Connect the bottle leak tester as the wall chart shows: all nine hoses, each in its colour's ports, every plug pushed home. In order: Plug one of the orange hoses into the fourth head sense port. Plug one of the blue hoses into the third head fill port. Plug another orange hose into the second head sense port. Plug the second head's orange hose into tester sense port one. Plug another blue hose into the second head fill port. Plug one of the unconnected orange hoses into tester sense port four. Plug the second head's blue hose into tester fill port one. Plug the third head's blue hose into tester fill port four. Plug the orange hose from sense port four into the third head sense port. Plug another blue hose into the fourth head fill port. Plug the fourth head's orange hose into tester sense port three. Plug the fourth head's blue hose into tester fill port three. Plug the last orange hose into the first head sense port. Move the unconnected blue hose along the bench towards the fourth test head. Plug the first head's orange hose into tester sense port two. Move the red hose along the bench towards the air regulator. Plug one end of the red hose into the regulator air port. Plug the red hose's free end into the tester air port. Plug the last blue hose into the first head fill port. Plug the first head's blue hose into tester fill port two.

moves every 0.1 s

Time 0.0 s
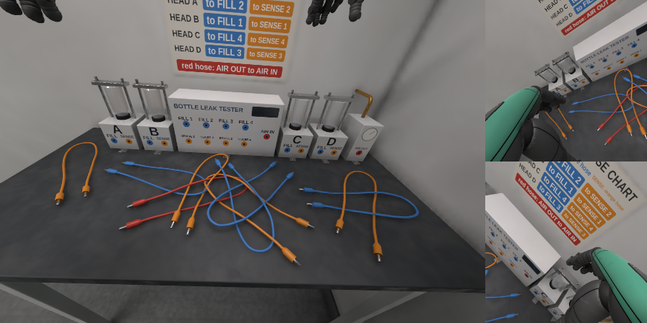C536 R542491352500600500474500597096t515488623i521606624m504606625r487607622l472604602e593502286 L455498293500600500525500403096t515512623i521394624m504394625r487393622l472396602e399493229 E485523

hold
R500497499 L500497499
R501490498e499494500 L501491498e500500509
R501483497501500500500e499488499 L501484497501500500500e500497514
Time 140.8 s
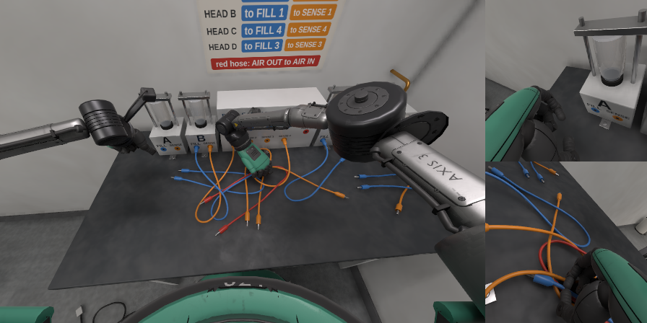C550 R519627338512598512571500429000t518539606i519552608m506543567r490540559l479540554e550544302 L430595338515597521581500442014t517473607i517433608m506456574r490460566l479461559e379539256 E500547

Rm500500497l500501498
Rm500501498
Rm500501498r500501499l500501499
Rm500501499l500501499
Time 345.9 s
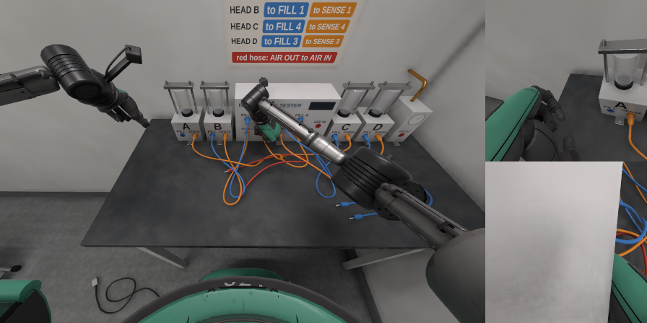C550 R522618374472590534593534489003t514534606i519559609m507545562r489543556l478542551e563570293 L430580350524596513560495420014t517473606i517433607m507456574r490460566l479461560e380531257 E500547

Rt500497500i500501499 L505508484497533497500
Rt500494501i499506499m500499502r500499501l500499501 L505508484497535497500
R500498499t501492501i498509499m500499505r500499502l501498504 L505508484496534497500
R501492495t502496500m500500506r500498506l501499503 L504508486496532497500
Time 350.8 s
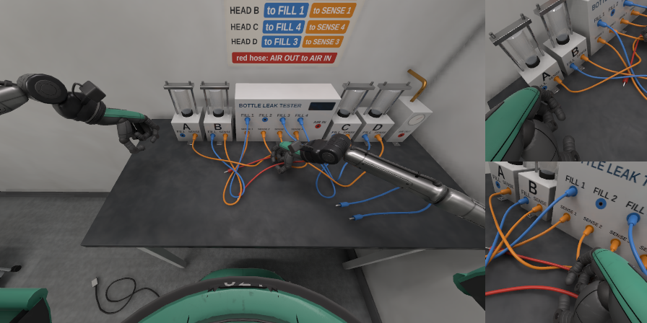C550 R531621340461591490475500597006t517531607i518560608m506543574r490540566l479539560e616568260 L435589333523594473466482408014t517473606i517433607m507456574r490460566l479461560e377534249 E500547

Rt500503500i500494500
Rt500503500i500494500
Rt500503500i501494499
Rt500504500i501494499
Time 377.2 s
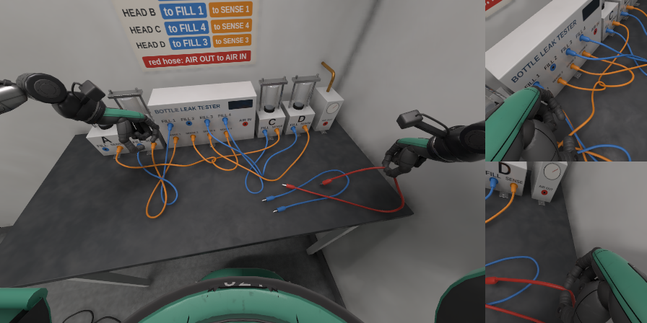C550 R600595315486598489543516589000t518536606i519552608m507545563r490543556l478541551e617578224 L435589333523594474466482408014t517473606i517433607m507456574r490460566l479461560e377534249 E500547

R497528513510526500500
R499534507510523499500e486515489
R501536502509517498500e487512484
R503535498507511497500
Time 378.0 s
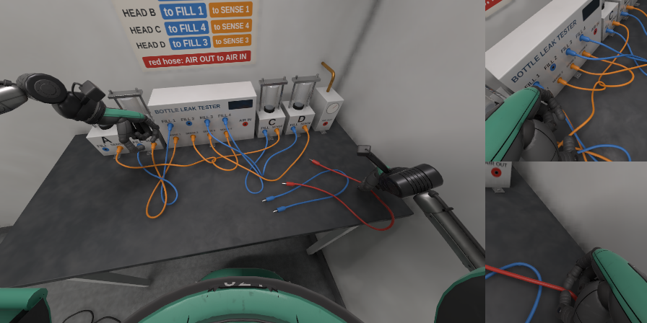C550 R601622320488598513577501563000t518537606i519552608m507545563r490543556l478541551e608586215 L435589333523594473466482408014t517473606i517433607m507456574r490460566l479461560e377534249 E500547

R503514496
R503511496
R502506498
hold
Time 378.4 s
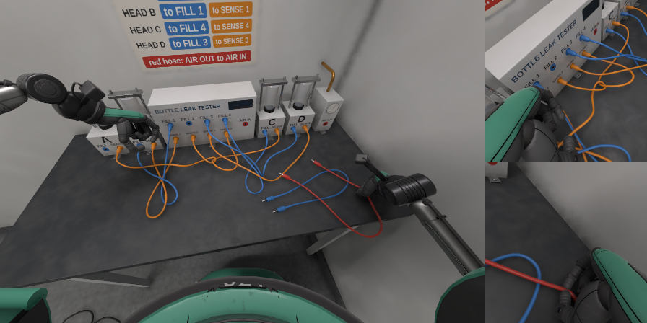C550 R602627318489599513577500563000t518537606i519552608m507545563r490543556l478541551e607587212 L435589333523594473466482408014t517473606i517433607m507456574r490460566l479461560e377534249 E500547

hold
hold
hold
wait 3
Rt501511494i502490493
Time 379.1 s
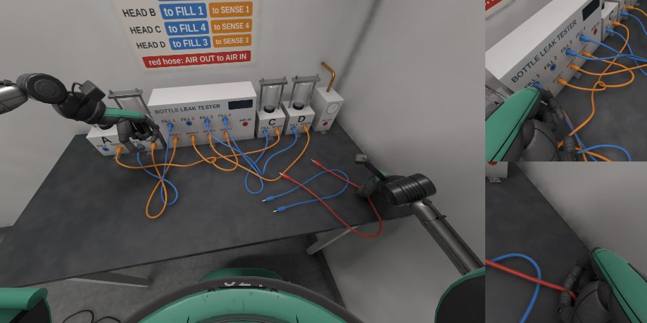C550 R602627318489599513577500563000t518537606i519552608m507545563r490543556l478541551e607587212 L435589333523594473466482408014t517473606i517433607m507456574r490460566l479461560e377534249 E500547

Rt501504497i501498497m500498503r500499502l501499502
Rt500495500i499509499m499499508r500498507l501498505
Rt500490501i498514500m499499510r500498509l501498508
Rt500489502i498514500r500499506
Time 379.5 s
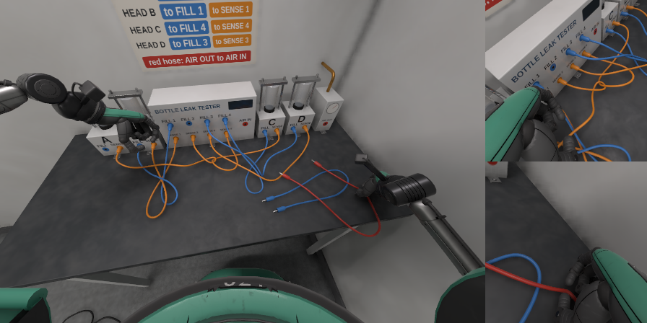C550 R602627318489599513577500563009t518530607i518563608m506543572r490540564l479539557e607587212 L435589333523594473466482408014t517473606i517433607m507456574r490460566l479461560e377534249 E500547

Rt500494500i499507500m500499503l500500503
Rm500500502r500500501l500500501
hold
Rt500501500
hold
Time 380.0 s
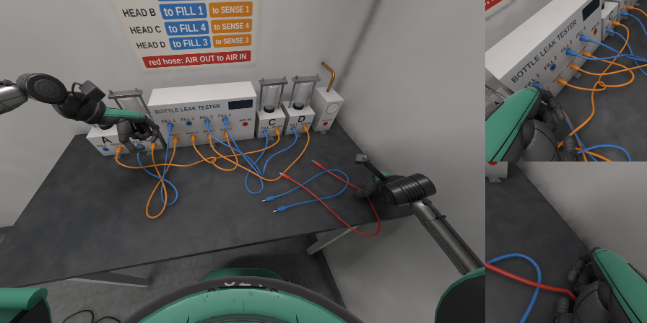C550 R602627318489599513577500563014t518526606i517568607m506543574r490540566l479539559e607587212 L435589333523594473466482408014t517473606i517433607m507456574r490460566l479461560e377534249 E500547

R500498500
R500492500501500500500
R500485501501500501500e505496501
R499480501501500501500
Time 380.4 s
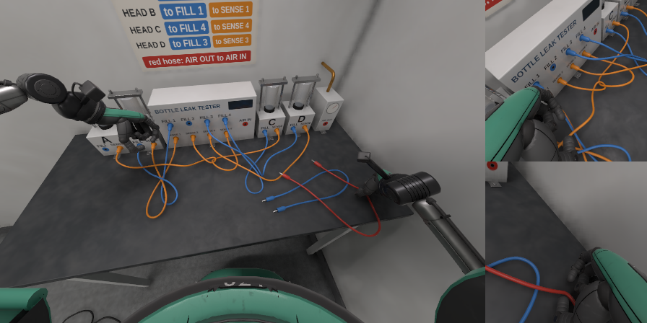C550 R602624318489598514577500563013t518527606i517568607m506543574r490540566l479539559e608586212 L435589333523594473466482408014t517473606i517433607m507456574r490460566l479461560e377534249 E500547

R496477504502500502500
R490477510504499503500
R484481515504499503500
R477486518504498503500
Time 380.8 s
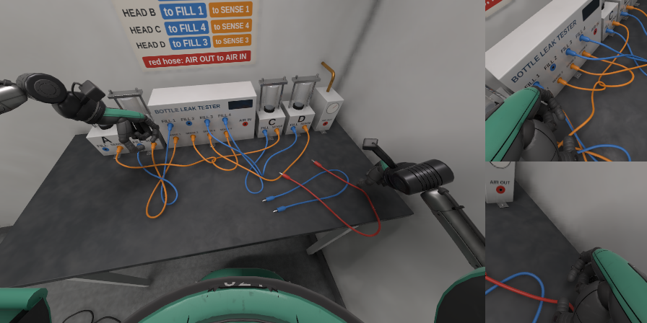C550 R598615322485597519577500564013t518527606i517568607m506543574r490540566l479539559e608587217 L435589333523594474466482408014t517473606i517433607m507456574r490460566l479461560e377534249 E500547

R474491521504498503500
R473497522504498504500
R474502521504498504500e494507521
R476506519503498503500
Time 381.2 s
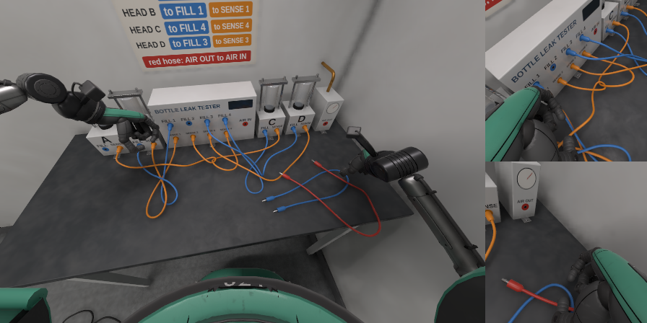C550 R586613332480595523575500566013t518527606i517568607m506543574r490540566l479539559e606590226 L435589333523594473466482408014t517473606i517433607m507456574r490460566l479461560e377534249 E500547

R479509517503498503500
R483511515503498503500
R486512512503499502500
R489511510502499501500
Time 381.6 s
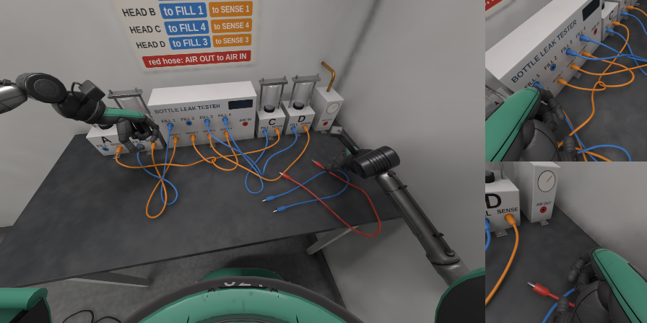C550 R578618338476593526573500568013t518527606i517568607m506543574r490540566l479539559e602593231 L435589333523594473466482408014t517473606i517433607m507456574r490460566l479461560e377534249 E500547

R491509507501499501500
R495505504501500501500
R499501501
hold
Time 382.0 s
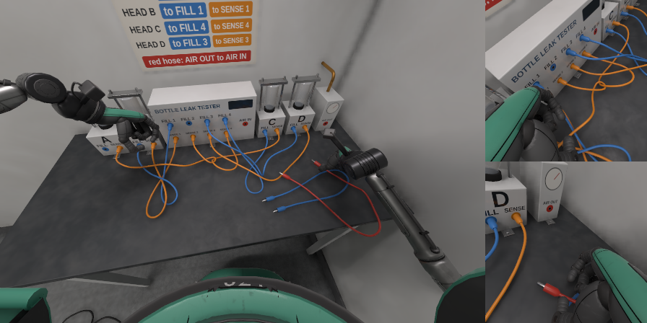C550 R576620341475593527573500568013t518527606i517568607m506543574r490540566l479539559e600595232 L435589333523594473466482408014t517473606i517433607m507456574r490460566l479461560e377534249 E500547

hold
R498503505500501500500
R495508510500503500500
R495512510500505500500
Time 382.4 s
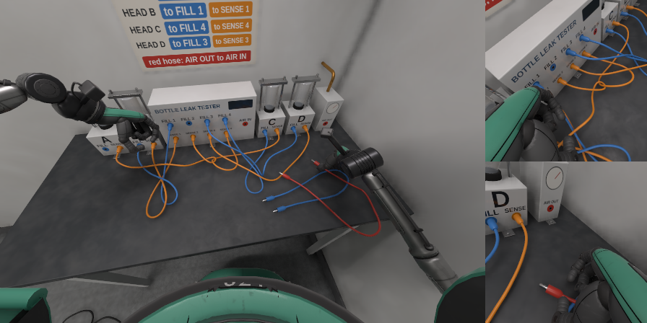C550 R575621342475593528574500567013t518527606i517568607m506543574r490540566l479539559e598596234 L435589333523594474466482408014t517473606i517433607m507456574r490460566l479461560e377534249 E500547

R496513507500505500500
R498513504500503500500
R499511502500502500500
R499510501
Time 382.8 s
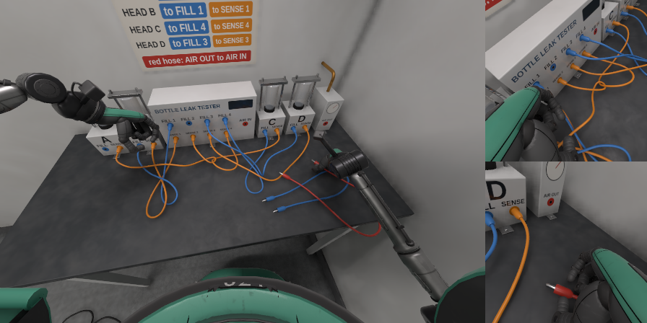C550 R574627345476593529578500563013t518527606i517568607m506543574r490540566l479539559e595598235 L435589333523594473466482408014t517473606i517433607m507456574r490460566l479461560e377534249 E500547

R500508501
hold
R500503500t499500500
Rt499502500i500498500
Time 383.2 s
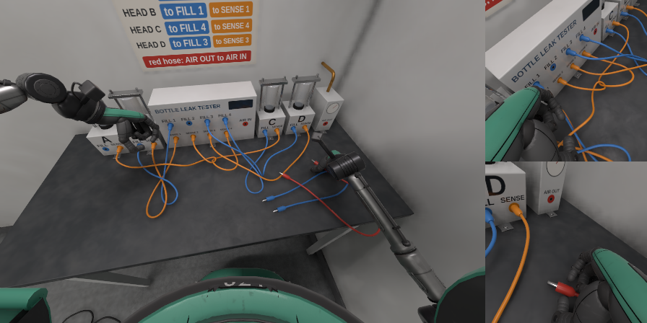C550 R574629345477593529578500562013t518527606i517568607m506543574r490540566l479539559e594598236 L435589333523594474466483408014t517473606i517433607m507456574r490460566l479461560e377534249 E500547

Rt499504501i500496501
Ri500496501
Ri500495501
Rt500502500i501495500
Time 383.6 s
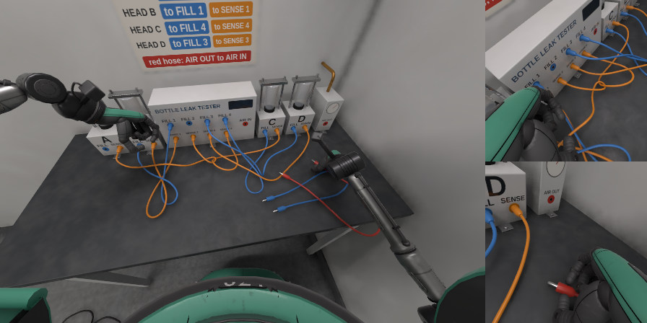C550 R574629345477593529578500562008t518531606i518563608m506543574r490540566l479539559e594598236 L435589333523594474466483408014t517473606i517433607m507456574r490460566l479461560e377534249 E500547

Ri501495500
Rt500502500i501495500
Rt499503500i500495500
Rt499502499i500497498m500500499
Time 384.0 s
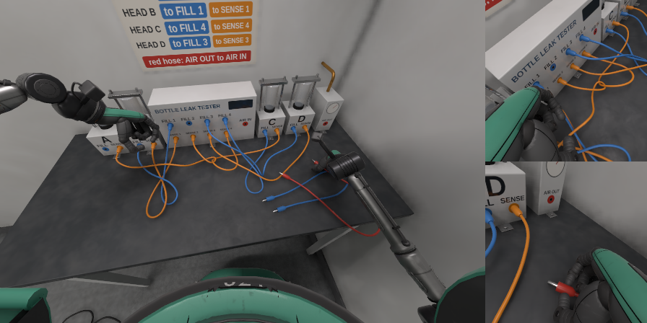C550 R574629345477593529578500562003t518532606i519558608m506543574r490540566l479539559e594598236 L435589333523594474466482408014t517473606i517433607m507456574r490460566l479461560e377534249 E500547

Rt501512494i502489493m500500497r500500498l500500498
Rt502520489i504482488r500500497
Rt502521488i504481487m500500497r500500497l501500497
Rt502522487i504480486m500500497r500500497
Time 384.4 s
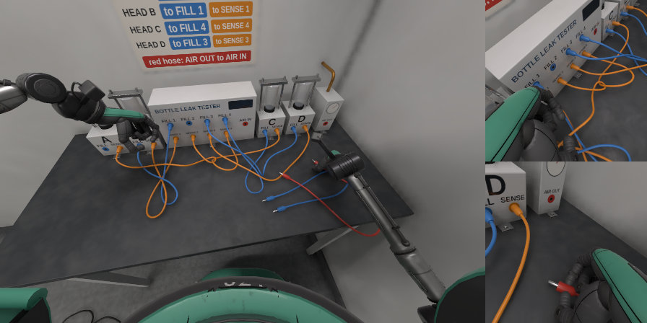C550 R574629345477593529578500562001t518535605i519557606m506543571r490540563l479539556e594598236 L435589333523594474466482408014t517473606i517433607m507456574r490460566l479461560e377534249 E500547

Rm500500497r500500497l501501498
Rm500500497r500500497l500500498
Ri504479486m500500497r500500497l500500498
hold
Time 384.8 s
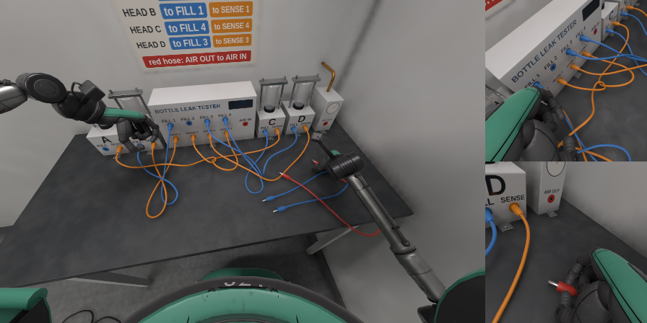C550 R574629345477593529578500562000t518535605i519557607m506544567r490540559l479539554e594598236 L435589333523594474466483408014t517473606i517433607m507456574r490460566l479461560e377534249 E500547

R501500500m500500497r500501498l500501498
R501493500
R502484502
R506476506499503502500t503518489i504482488m500501498r499501498l500501499e503496513
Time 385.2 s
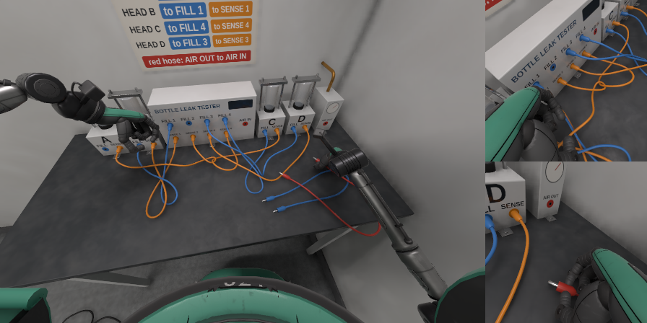C550 R574625346476593529578501562000t518535605i519557607m506544564r490541558l479540552e595598236 L435589333523594473466482408014t517473606i517433607m507456574r490460566l479461560e377534249 E500547

R511472511497508505500t502514493i503486492m500501498l500501498e500496522
R517473517495514508500t501509495i502490494m500501498
R523479522493519511500m500501499r500501499l500501499
R526488527492521513500r500502499
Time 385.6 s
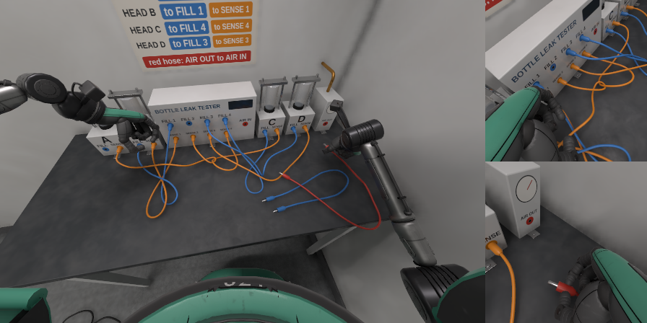C550 R581616352472592528588513546001t518535605i518557608m506545562r490542556l478541550e592597249 L435589333523594474466482408014t517473606i517433607m507456574r490460566l479461560e377534249 E500547

R528496531493522513500t501511494i502488493
R526503532495520512500t502513493i503486492r500501500
R523509532497517510500t502515491i504484490m500500501
R518512530499510506500t502518490i504482489
